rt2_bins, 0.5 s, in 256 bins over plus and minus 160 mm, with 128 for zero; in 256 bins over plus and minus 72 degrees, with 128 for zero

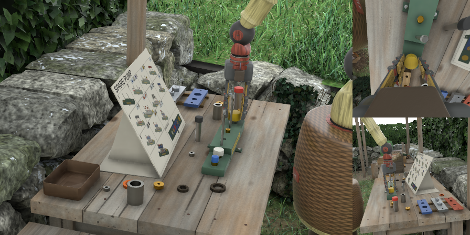R 376 -209 75, 0 -1 -100, 100 -9 0, 40. Base. Camera 751 1636 804, -9 -92 -38, -100 8 5

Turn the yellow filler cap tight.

0 128 127 128 129 128 22 197 128 128 128
